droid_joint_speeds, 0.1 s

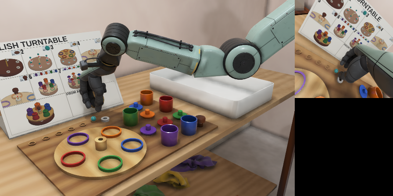R joints -45 43 63 -28 -82 49, 654 464 867, 0 0 -100, 99 -11 0, 23, tips 19 35 149, 31 78 150, 9 77 149, -13 49 80. Torso joints 601. Base. Camera -83 938 1245, 66 -64 -38, -70 -71 -1

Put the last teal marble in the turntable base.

[-0.01, 0.02, -0.06, -0.01, 0.02, 0.03, 0.80, 0.000, 0.000, 0.000, 0.000, 0.000, 0.000, 0.000, 0.000, 0.000, 0.000, 0.000, 0.000, 0.000, 0.000, 0.000, 0.00]
